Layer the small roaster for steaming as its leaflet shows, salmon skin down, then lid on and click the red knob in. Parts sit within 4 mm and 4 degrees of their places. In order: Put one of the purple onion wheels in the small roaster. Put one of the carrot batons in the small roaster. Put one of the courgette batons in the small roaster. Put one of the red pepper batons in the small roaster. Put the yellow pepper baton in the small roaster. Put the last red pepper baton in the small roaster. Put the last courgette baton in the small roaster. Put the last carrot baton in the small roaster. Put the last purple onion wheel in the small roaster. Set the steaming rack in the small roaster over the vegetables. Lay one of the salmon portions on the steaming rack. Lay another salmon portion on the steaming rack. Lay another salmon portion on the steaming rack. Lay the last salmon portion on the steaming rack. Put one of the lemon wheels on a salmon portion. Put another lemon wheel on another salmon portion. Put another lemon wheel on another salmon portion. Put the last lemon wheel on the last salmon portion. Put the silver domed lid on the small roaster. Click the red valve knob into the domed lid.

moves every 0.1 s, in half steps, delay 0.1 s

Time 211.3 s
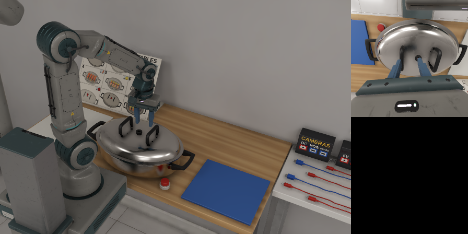C534 R481721557501600503404500529044e425618506

R558512410505472498500
R556524411504472498503
R552544417504472500500
R547560426504472500500
R539578440505472498500
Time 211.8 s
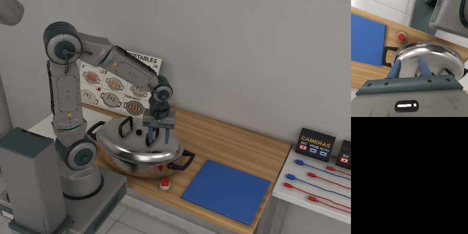C534 R496727535499600509400499505047e427618505

R528590454505472498500
R517598470504474500500
R511596482504476500500
R505580491504480498500
R500556496502486499500
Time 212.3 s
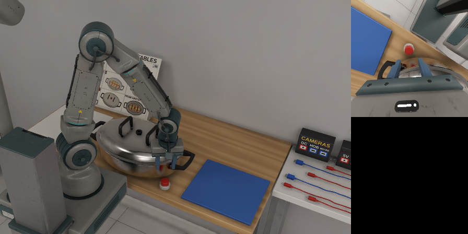C534 R502750526497599513402499482047e449621516

R499528498
R500510500500498500500
hold
hold
hold
R502508499497494499500
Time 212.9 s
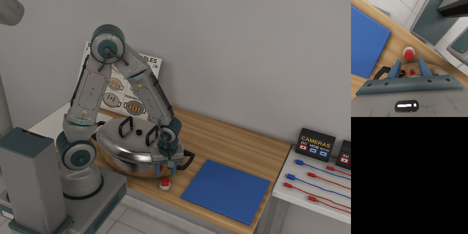C534 R502755526496599513403499478047e457623519

R501518497497488497500
R501534497497486497500
R501544497497488497500
R501544497
R500534500
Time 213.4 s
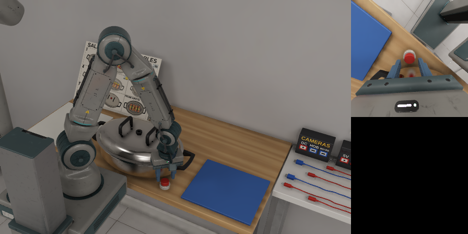C534 R502761526497599511405500470047e462626521

R500518500
R500506500
hold
R500500500498500501474
hold
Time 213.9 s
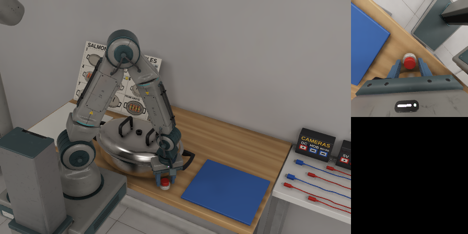C534 R502766526497599510405501469047e467628521

R500500500
hold
hold
hold
R500478500
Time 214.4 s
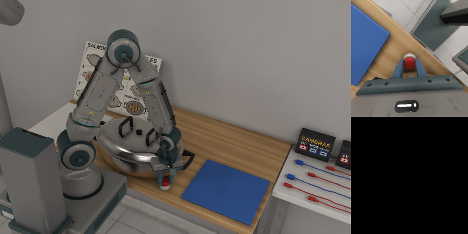C534 R502766526497599510405500469030e467628522

R500454500
R499424503502508499500
R498406505500518500500
R495394509500526500500
R491390513500528500500
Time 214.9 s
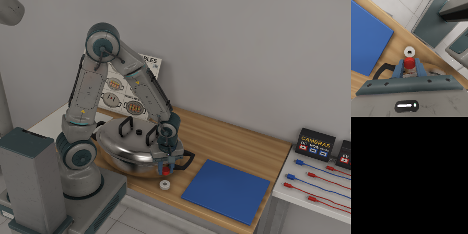C534 R502749526498599510403501476030e453622519

R486390522501530502500
R479392532499532503500
R472404548499532503500
R460416562500532500500
R450440578500532500500
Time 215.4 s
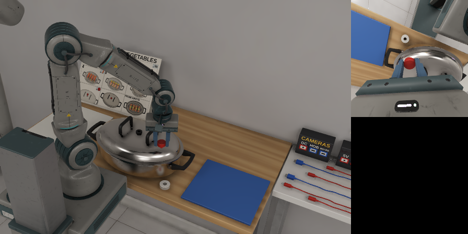C534 R496723534501599510400500503030e428618504

R441464588501532502500
R440486594501532502500
R440500594501532502500
R439514592501530502500
R444524585501526502500
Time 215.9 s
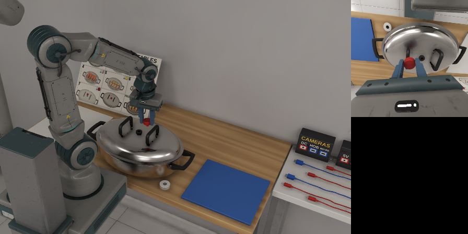C534 R481717556504599510405501531030e419618500

R458534563501522502500
R475536538502516499500
R490526516
hold
R500502500501500502500
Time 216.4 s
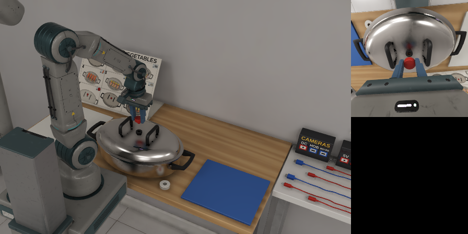C534 R473723567505599510410500544030e423618505

hold
hold
hold
hold
R500518500497502499500
R500536500
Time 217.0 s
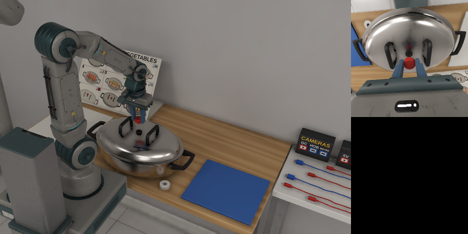C534 R473724567504599510410500544030e423618505

R500542500
R502536499
R500528500
R500522500
R500518500
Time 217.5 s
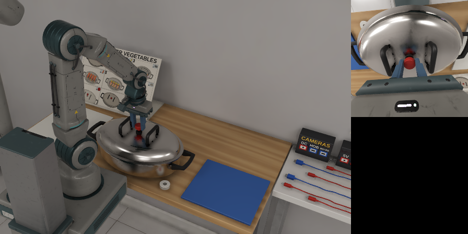C534 R473732567505600509411500545030e428618510

R500516500
R500510500
hold
hold
R500508500
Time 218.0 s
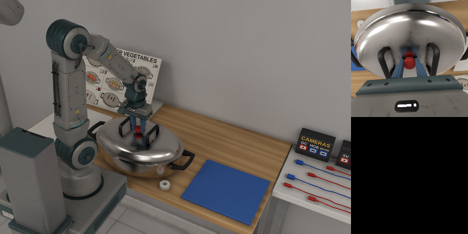C534 R474735567505599509411500545030e430618512

R500512500
R500516500
R500520500
R500524500
R500524500
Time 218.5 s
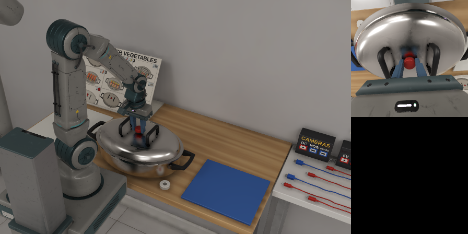C534 R474735567505599510411500545030e430618512

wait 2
R500516500
R500506500
R500498500
R500490500
R500488500
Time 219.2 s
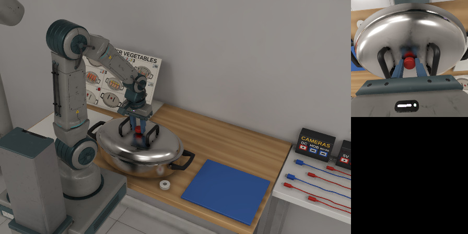C534 R474735567505599509411500545030e430618512

hold
hold
hold
hold
R500502500
R500508500500500500524
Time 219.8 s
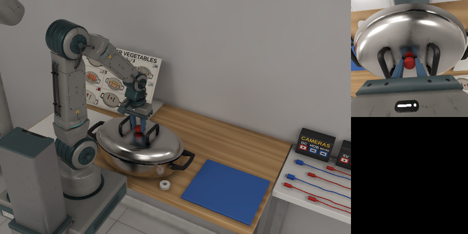C534 R474734568505600509410500545030e429618512

R500508500
hold
hold
R499498498
R500484500
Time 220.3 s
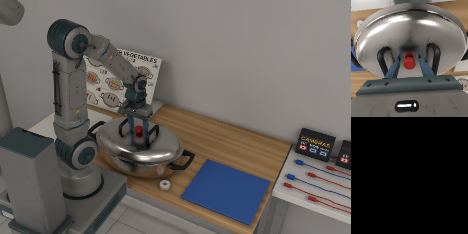C534 R474736568505600509410500545054e430618513

R500466500500500500511
R500442500
R500424500500500500515
R501412502
R501408502
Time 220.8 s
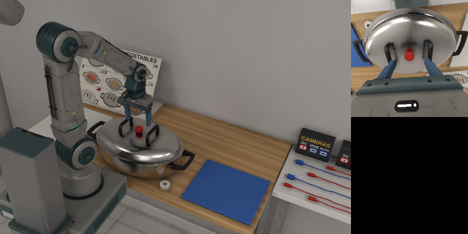C534 R473723567505599509411501545080e424618506

R501412502e464504475
R500424500
R500446500
R500468500
R502486499
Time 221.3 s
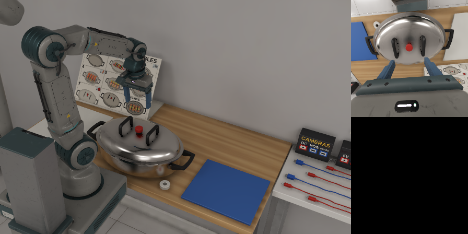C534 R473704568505600509411501545080e416618499

hold
hold
hold
hold
hold
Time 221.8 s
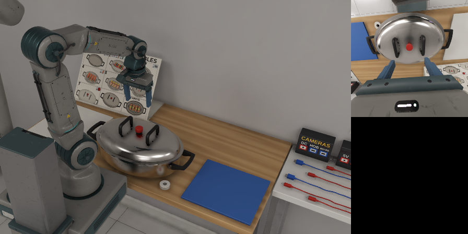C534 R473703567505600508411501545080e416618499

hold
hold
hold
hold
hold
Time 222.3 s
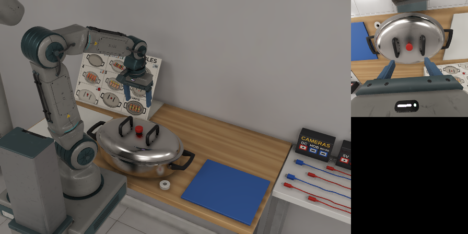C534 R473703567505600508411501545080e416618499

done
